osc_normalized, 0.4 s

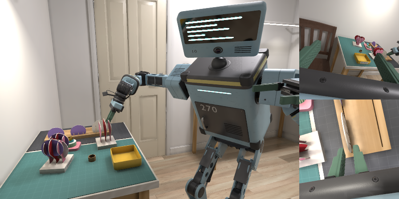R 476 -471 880, 44 -20 -87, -41 -91 0, 18. L 410 286 1117, 74 -67 -7, -66 -74 10, 110. Base. Camera 992 419 1205, -67 -71 -20, -72 69 -1

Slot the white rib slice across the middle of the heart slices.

[0.011, -0.006, -0.147, 0.000, 0.000, 0.000, 0.68, 0.000, 0.000, 0.000, 0.000, 0.000, 0.000, -1.00, 0.000, 0.000, 0.000]
